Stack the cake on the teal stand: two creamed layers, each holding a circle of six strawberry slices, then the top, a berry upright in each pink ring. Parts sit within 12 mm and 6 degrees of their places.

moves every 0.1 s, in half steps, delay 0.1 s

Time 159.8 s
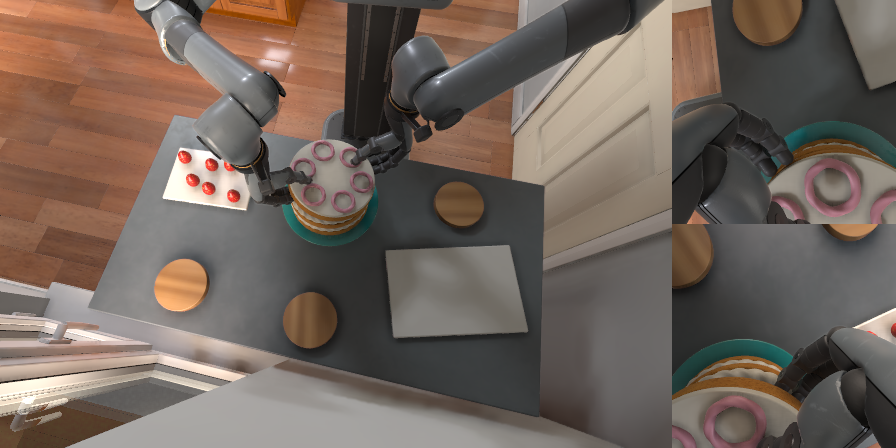C571 R482654320570567524437574478035t517518624i526570625m506568626r485571621e424619397 L517654335430567475436426479051t517487623i527420624m506419624r484420621e611572364

R490502497t500496500i501506500m500509499
R490502497t500498500i501505500m500508498r500503500
R492500497t500501500i500502500m500505498 L504500501
R492496497t500504500m500500499 L506498503
R490482497i500499500m500498500 L511486505
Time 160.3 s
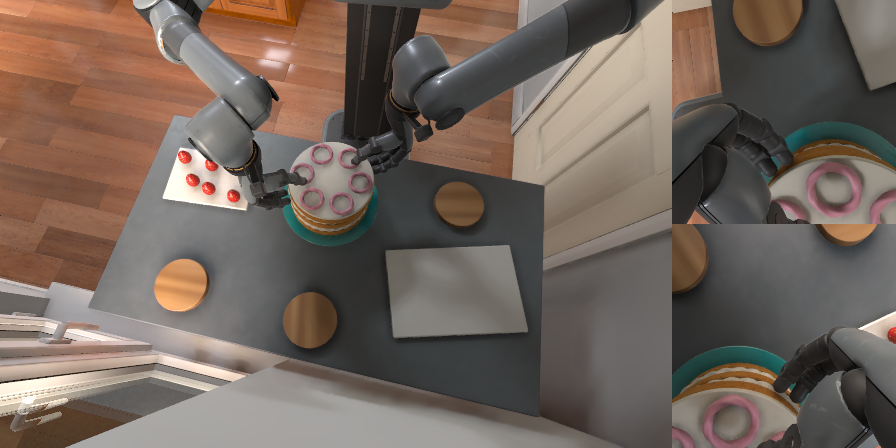C571 R479654320570567524437574478045t517516624i526576625m506578624r485575621e424618397 L518654335430567475436426479051t517487623i527420624m506419624r484420621e612572365

R490468497 L511470505
R494450499 L508450503
R496440499e497466492 L511438505500502500500
R498452498e495458493 L528442512500510500500
R498476500e494470499 L549456522500516500500
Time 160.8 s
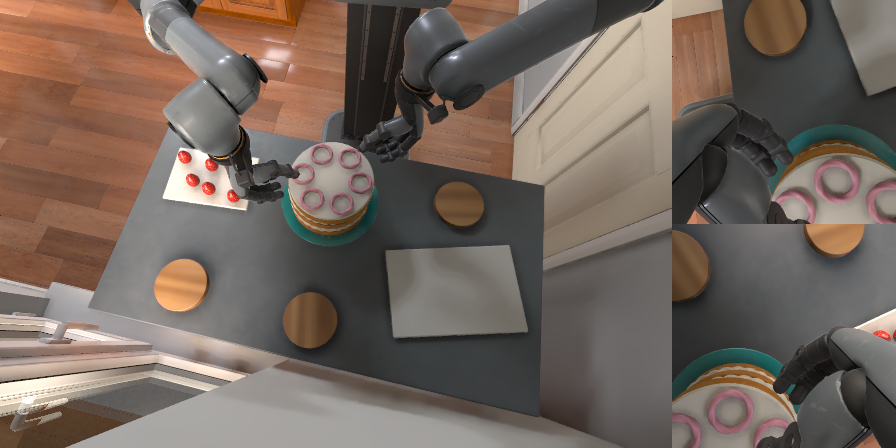C571 R477642319570567524437574478041t517519624i526575625m506576624r485575621e423611396 L522641337429567477436426481051t517487623i527420624m506419624r484420621e618567369

R500488502 L569470529500522502500
R502488500 L582482535502526500500e579502560
R502488500 L588494538502526500500e578506568
R500490500 L586498539500526500500
R500492500 L584502537500528500500
